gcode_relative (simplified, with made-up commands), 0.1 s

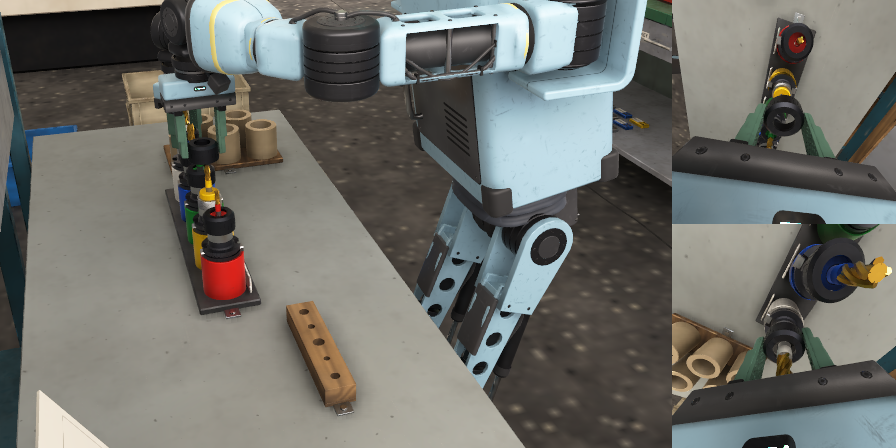R 489 -269 142, 0 0 -100, 73 68 0, 49. L 495 1 230, 0 0 -100, 100 4 0, 50. Base. Camera 650 1184 727, -27 -84 -48, -95 31 0

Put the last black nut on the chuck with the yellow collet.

T1 G91 G1 X0.0 Y0.0 Z0.0 A0.0 B0.0 C0.0 S40.4
T2 G91 G1 X0.0 Y0.0 Z0.0 A0.0 B0.0 C0.0 S40.4
